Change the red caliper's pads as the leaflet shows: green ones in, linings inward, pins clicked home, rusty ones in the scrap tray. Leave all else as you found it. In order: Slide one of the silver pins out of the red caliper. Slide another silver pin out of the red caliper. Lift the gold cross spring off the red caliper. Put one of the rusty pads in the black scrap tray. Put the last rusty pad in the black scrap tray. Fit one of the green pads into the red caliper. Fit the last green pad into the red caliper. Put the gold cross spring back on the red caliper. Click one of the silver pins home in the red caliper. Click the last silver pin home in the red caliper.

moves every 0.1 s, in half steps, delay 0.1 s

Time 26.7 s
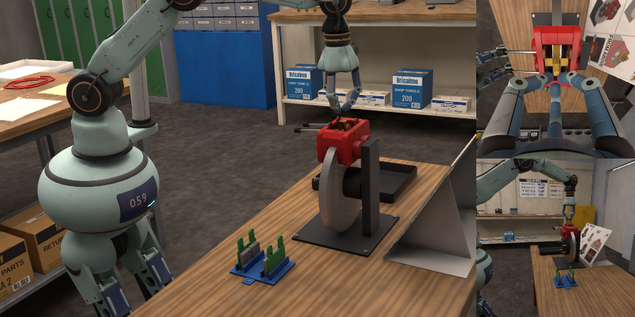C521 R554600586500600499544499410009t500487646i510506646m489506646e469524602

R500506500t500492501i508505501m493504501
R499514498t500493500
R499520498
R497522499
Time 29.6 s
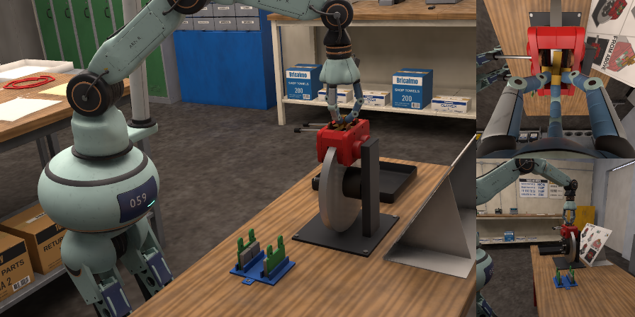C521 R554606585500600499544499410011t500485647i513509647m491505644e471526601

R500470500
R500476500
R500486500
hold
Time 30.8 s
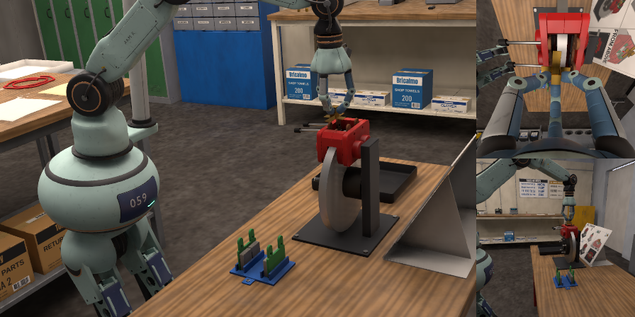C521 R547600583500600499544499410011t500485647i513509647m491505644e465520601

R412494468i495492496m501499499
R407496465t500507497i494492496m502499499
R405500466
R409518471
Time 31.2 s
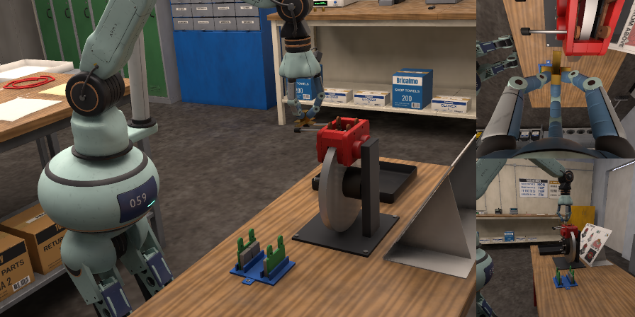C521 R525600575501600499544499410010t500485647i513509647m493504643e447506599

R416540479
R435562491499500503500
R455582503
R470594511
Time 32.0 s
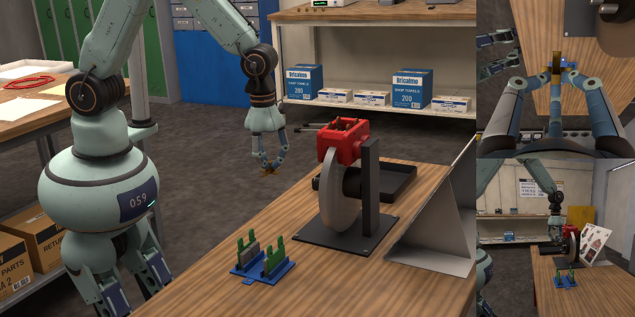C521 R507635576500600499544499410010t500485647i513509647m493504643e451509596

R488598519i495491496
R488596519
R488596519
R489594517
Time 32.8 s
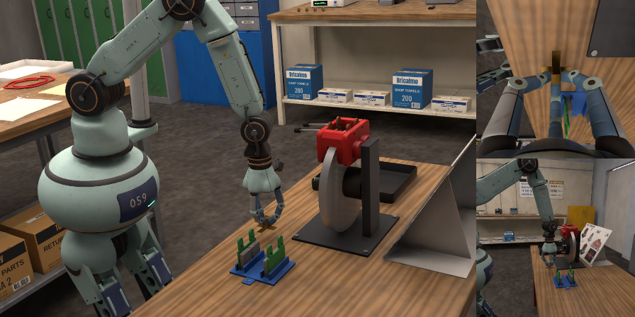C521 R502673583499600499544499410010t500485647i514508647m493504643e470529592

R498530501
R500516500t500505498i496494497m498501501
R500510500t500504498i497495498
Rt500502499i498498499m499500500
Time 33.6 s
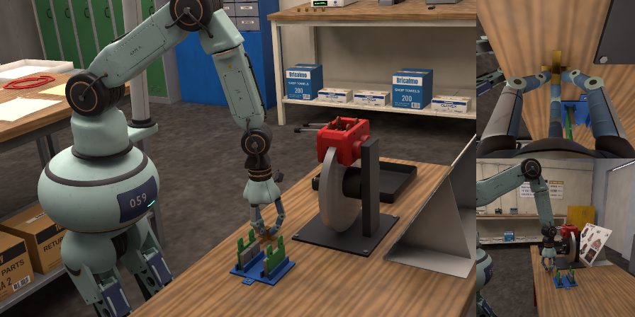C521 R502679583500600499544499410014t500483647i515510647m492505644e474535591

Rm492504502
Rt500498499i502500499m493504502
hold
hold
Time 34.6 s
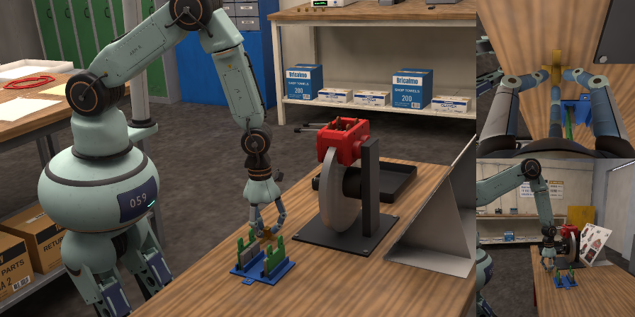C521 R502678583500600499544499410027t500479646i519511646m482511647e473533591

R504438494500496500500t500504500i496498500m504498500
R511422490500492500500
R515410484501488502500t500504500m504498500
R519404481501488502500t500501500m502499499
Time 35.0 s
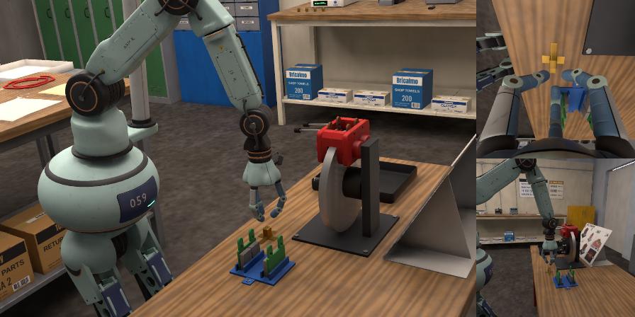C521 R504661581500600498548498412021t500482646i516509646m485509647e463521593

R519404481501488502500t500504499i495497498m506496498
R519402483502486499500t500501500i499499500m502499500
R519400483500486500500t500504499i495497498m505497498
R519402481501488502500t500500501i499500500m500499500
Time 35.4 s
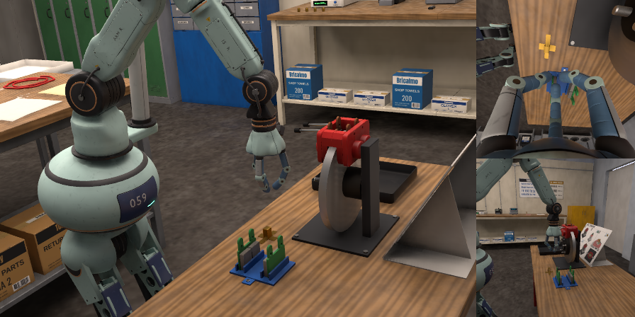C521 R507642578501600499556499417013t500485646i513507645m488507646e455512595

R519404481501488502500t500499501i501501501m498501501
R521402482501486502500
R524402483500486500500
R535408490500484500500
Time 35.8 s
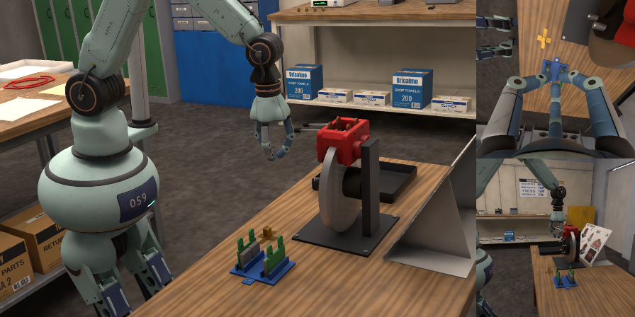C521 R512617573500600499565500424015t500484647i513508646m487507646e445505598

R549416500501484502500
R569434514501482502500
R584458527500482500500
R590482538500484500500
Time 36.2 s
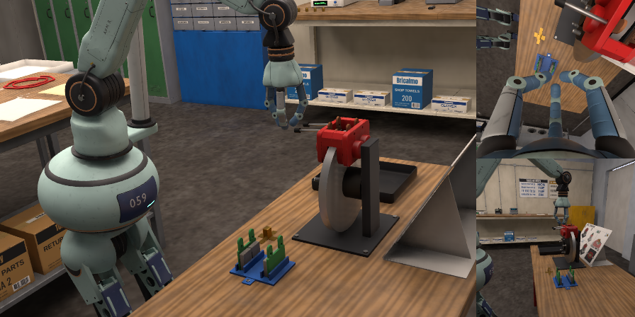C521 R524600574500600500574500433016t500484647i514508646m487508647e449507599

R589498542500486500500
R580504539500488500500
R565504534502490499500
R544504522501492497500
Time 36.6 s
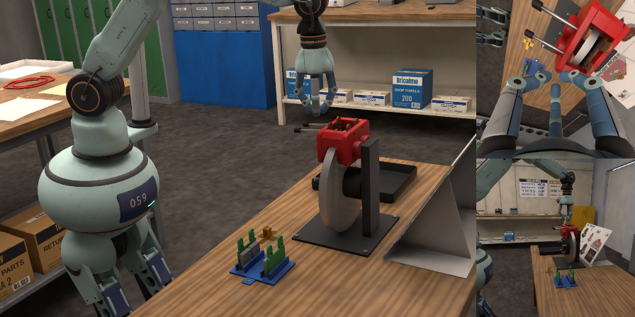C521 R542599583499600500581501441016t500484647i514508646m487508647e462517601

R526504514
R513502506499498498500
hold
hold
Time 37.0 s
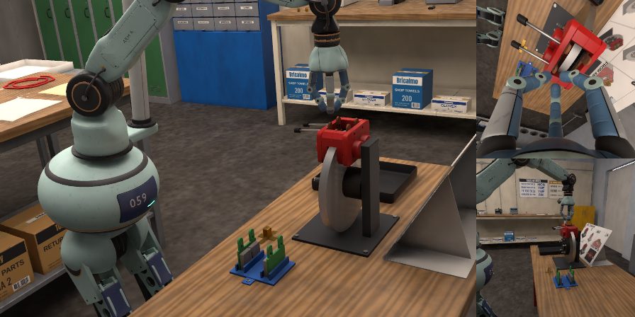C521 R548600586500600500583500444016t500484647i514508646m487508647e465519602

hold
R499512498
R501524497500498500500
R502528499
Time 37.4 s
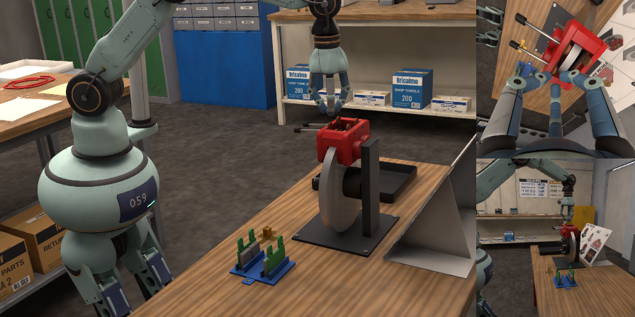C521 R548602585500600500583500444016t500484647i514508646m487508647e465519601

R500528500
R499524498
R499520498
R500516500
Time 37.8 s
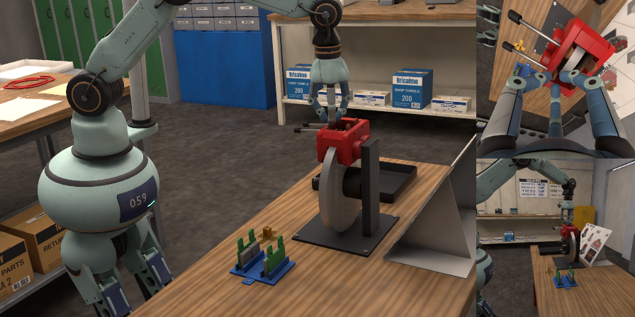C521 R548608585500600500583500444016t500484647i514508646m487508647e466521601

R500514500
R500508500
hold
Rt500505500i496498500m504498500
hold
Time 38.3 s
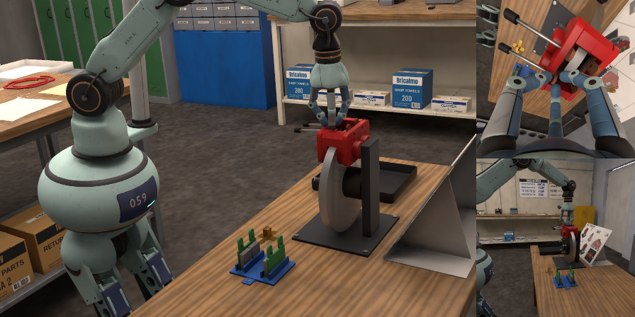C521 R548609585500600500583500444015t500484647i514508646m487508647e466521601

R500502500498500501500t500505500i496498500m504497500
Rt500503500i496497500m500499500
Rt500499500i496497500
Rt500505498i494496497m508495496
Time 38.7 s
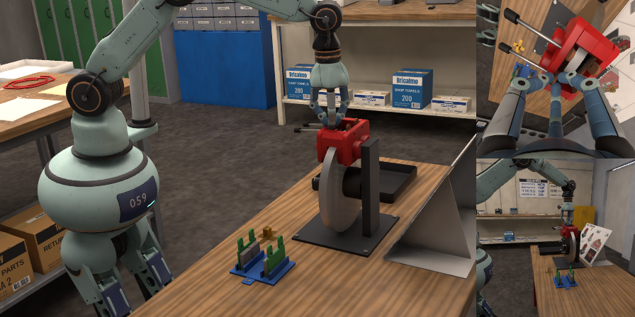C521 R548609585500600499583500444008t500488647i510506647m489507647e467521601

Rt500516490i481489486m522487485
Rt500526483i471483474m532482474
Rt500529480i471481472m529481473
Rm526481475
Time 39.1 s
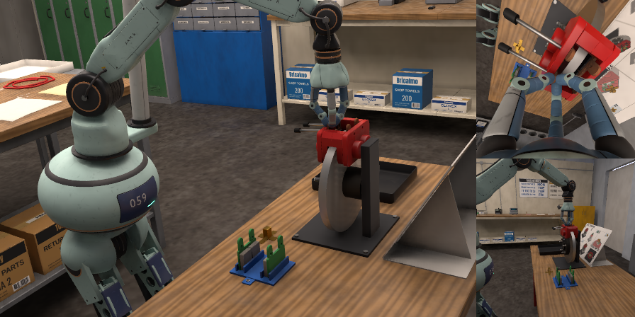C521 R548610585500600499583500444000t500490646i506505645m496505644e467521601

Rt500527481i471482472m528481472
Rt500527482m528481473
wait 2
R502492499
R504482499
R504468499
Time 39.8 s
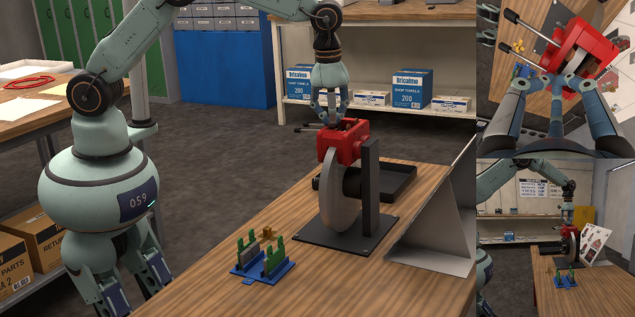C521 R548608585500600499583500444000t500490646i506505645m496505644e467521601

R502456499
R500444500
R500438500
R500438500
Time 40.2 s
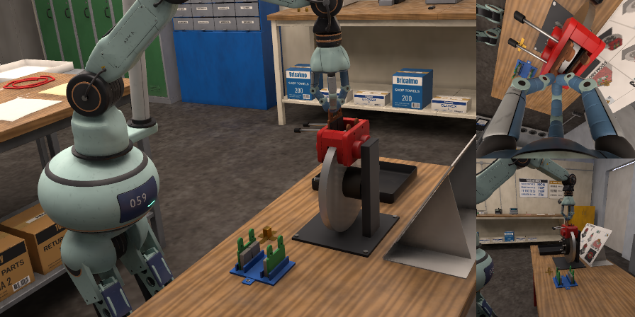C521 R548596585500600499583499444000t500490646i506505645m496505644e465519602

R500440506
R506452530501496497500
R513468555500492494500
R520482580499490492500
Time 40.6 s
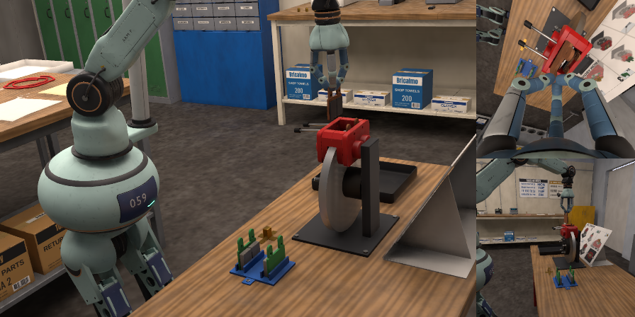C521 R550586591502600499585497447000t500490646i506505645m496505644e463517605

R524492598500488489500
R526500603502486489500
R529508600500484489500
R534530590500482489500
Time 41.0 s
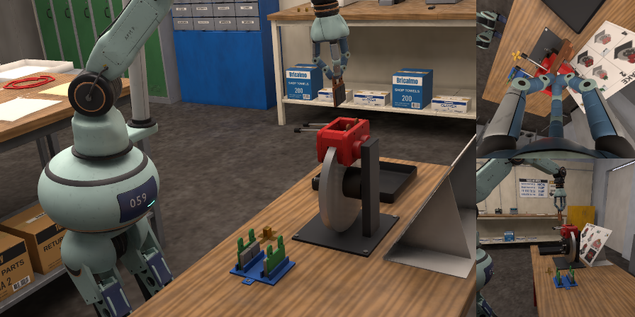C521 R556586613510599499589491456000t500490646i506505645m496505644e463516613

R539550580500480487500
R542570559499478490500
R543584542497478491500
R544592533499478490500
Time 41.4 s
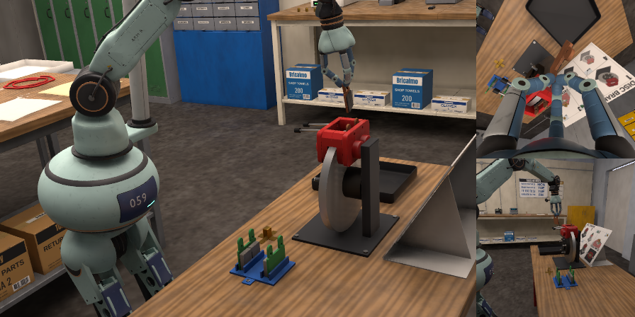C521 R565601627517598500594483471000t500490646i506505645m496505644e470523619

R544592527499480492500
R544594527497480492500
R544596527497478491500
R544596527497478491500
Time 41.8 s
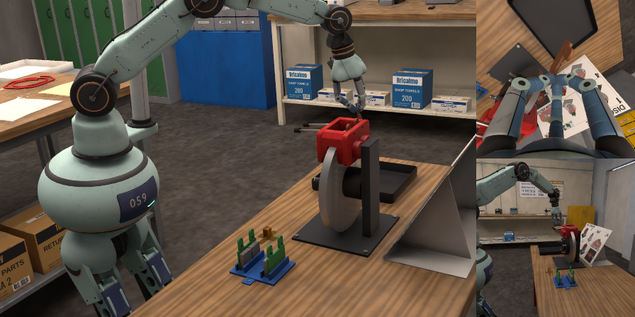C521 R574619633522598501597479485000t500490646i506505645m496505644e477531622

R543594525497478491500
R543594525497478491500
R543592525497480492500
R537582521497482492500
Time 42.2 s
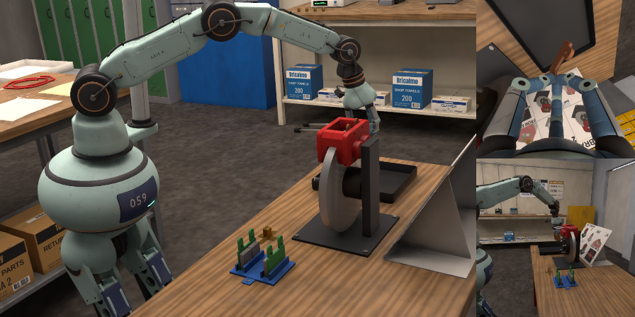C521 R585642640527596502596473503000t500490646i506505645m496505644e487552626

R531568516497484492500
R521548512500488494500
R513530506501494496500
R507512502
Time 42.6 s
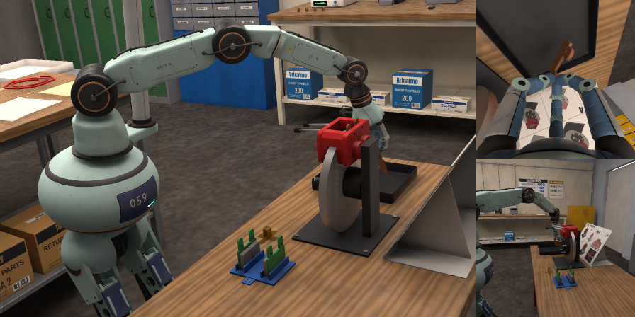C521 R590653643530595504595470512000t500490646i506505645m496505644e490563628

hold
hold
hold
R500514500
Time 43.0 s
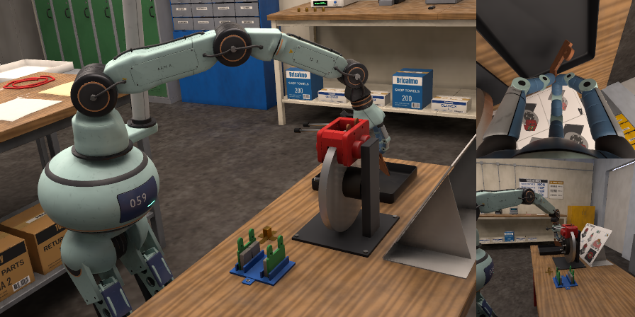C521 R590654643531595504594469512000t500490646i506505645m496505644e490565628

R500532500
R500540500
R500536500
R497530499
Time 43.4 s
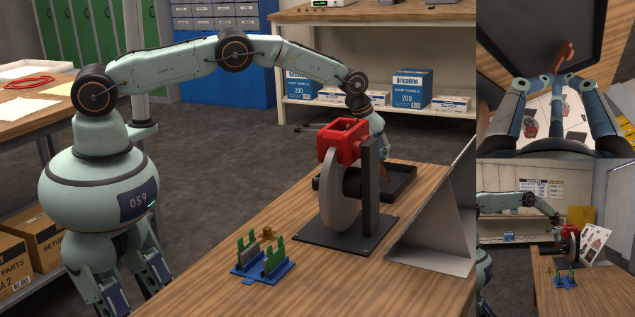C521 R590662643530595504594469512000t500490646i506505645m496505644e491570628

R500520500
R500512500
R500508500500498500500t500521487i477485481m522485481
Rt500507497i491494495m508494495
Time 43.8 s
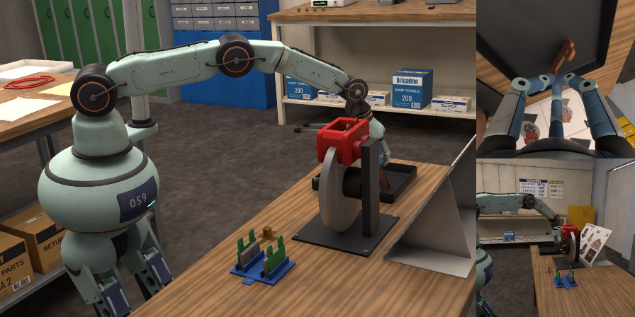C521 R590665643531595504594469513000t500490646i506505645m496505644e492572628

Rt500499500i501500500m499500500
Rt500497500i503501500m498501500
Rt500496500i504502500m496502500
Rt500490500i508504501m490504501
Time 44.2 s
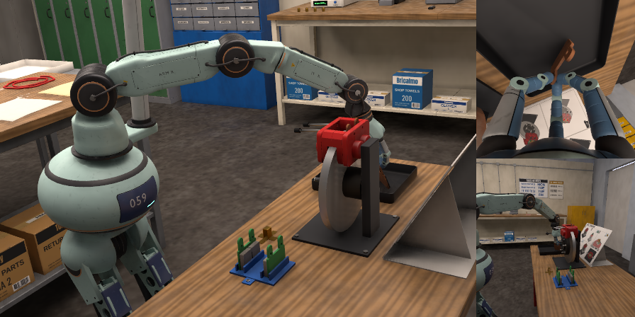C521 R590665643531595504594469513007t500486646i509506645m493507645e492572628

Rt500490500i508504501m489504502
Rt500494500i507503501
hold
Rt500501500
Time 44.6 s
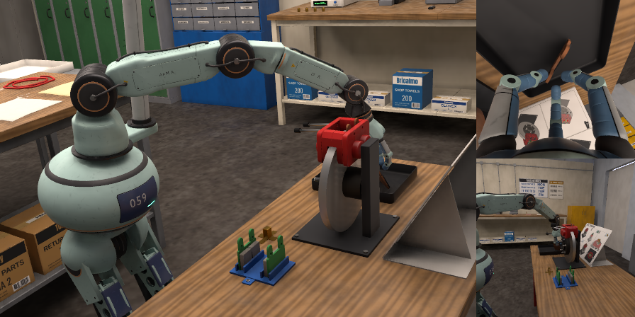C521 R590665643531595504594469513026t500477647i517510646m483510646e492573628

Rm499500500
Ri501500500m499500500
hold
hold
R496484499
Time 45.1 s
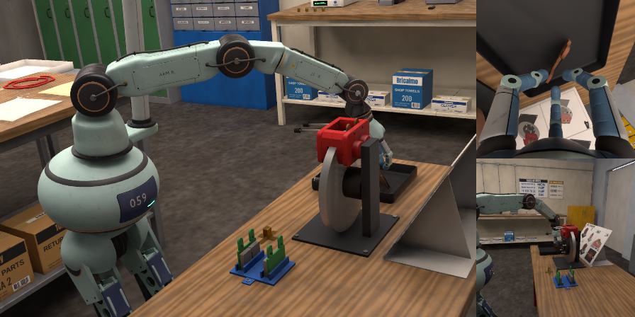C521 R590665643531595504594469513027t500478647i518510647m482510647e492573628

R489468498500502500500
R481452494501504502500
R475440490501508504500t500501500
R467426480502514506500t500506498i492496497m508495497
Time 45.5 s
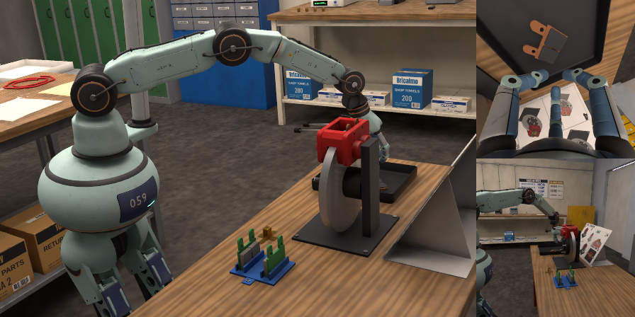C521 R587657642530595504595470511027t500478647i518510647m482510647e490564628

R460418472503520508500t500503500i498499500m502499500
R457412469503524509500t500508497i490494495m510494495
R455410469503524509500t500498501i502501501m499501501
R455410469503524509500t500499501m497502501
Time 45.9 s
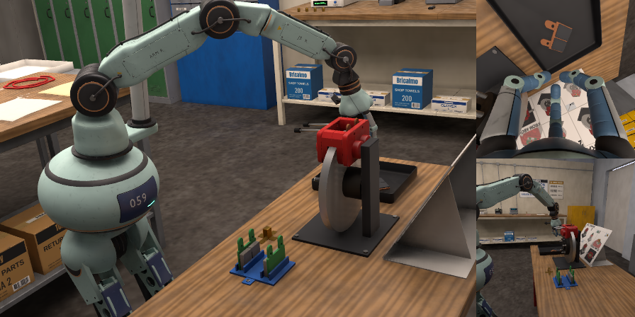C521 R577636636526597502596474493012t500485645i511506644m489506644e482541623

R454408467503524509500t500497502m495503503
R456408467503524509500
R456410467503524509500
R456414460504524511500
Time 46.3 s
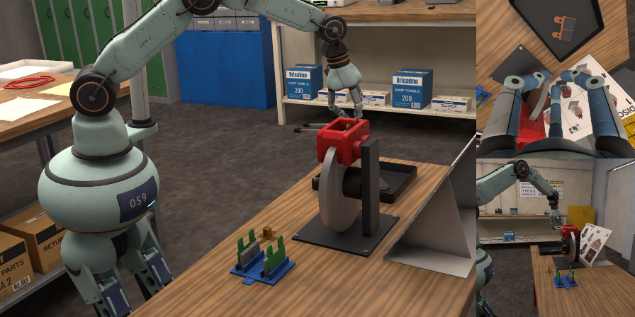C521 R567617628520598500595480475021t500482647i516509646m484509647e473526620

R459418451504524511500
R466430434504524511500
R473444418502522512500
R483466404502518512500
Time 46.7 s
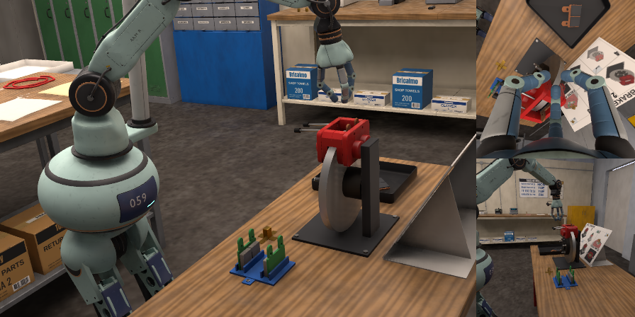C521 R559602617514599500591487460021t500482647i516509646m484509647e467520615

R491486397502516512500
R498498393500514513500
R501502396500514511500
R499504409499512509500
